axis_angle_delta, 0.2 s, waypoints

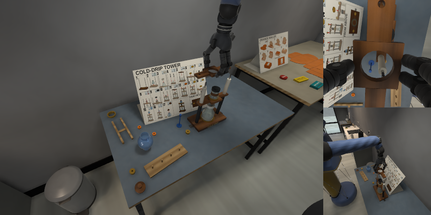R 771 -405 393, 0 1 -100, -95 -31 0, 71, tips 0 -47 176, 15 46 178, -15 46 178. Base. Head -10 43. Camera 137 -22 773, 72 -13 -69, -18 -98 0

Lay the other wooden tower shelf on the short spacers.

position: -0.3 -3.5 -0.7; rotation: -0.63 0.21 -0.75 0.7; gripper: 5.6; thumb: 0.0 1.5 -0.2; index: 0.0 -1.2 -0.1; middle: 0.0 -1.2 -0.1
base: 0.0 0.0 0.0
